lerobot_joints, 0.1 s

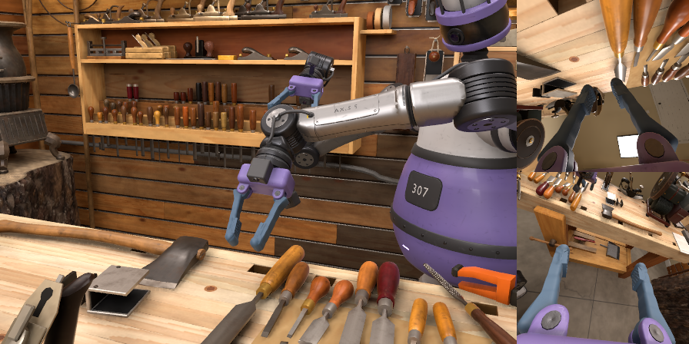R joints 41 44 2 141 -104 94 12, 409 -217 227, 66 55 -51, 68 -72 11, 100. L joints 106 16 -117 67 68 -77 -82, 709 222 89, 53 45 -72, -67 75 -3, 27. Torso joints 166. Camera 970 898 373, -38 -90 -24, -92 39 0
{"right_j1.pos": 41.0, "right_j2.pos": 44.1, "right_j3.pos": 2.0, "right_j4.pos": 140.7, "right_j5.pos": -103.6, "right_j6.pos": 94.1, "right_j7.pos": 12.1, "right_grip.pos": 100, "left_j1.pos": 106.3, "left_j2.pos": 16.1, "left_j3.pos": -117.0, "left_j4.pos": 67.2, "left_j5.pos": 68.2, "left_j6.pos": -76.7, "left_j7.pos": -82.1, "left_grip.pos": 27, "t1.pos": 166.4}

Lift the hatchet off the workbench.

{"right_j1.pos": 41.0, "right_j2.pos": 44.1, "right_j3.pos": 2.0, "right_j4.pos": 140.7, "right_j5.pos": -103.6, "right_j6.pos": 94.1, "right_j7.pos": 12.1, "right_grip.pos": 100, "left_j1.pos": 106.0, "left_j2.pos": 10.1, "left_j3.pos": -117.3, "left_j4.pos": 64.2, "left_j5.pos": 69.1, "left_j6.pos": -77.2, "left_j7.pos": -79.9, "left_grip.pos": 67, "t1.pos": 166.3}
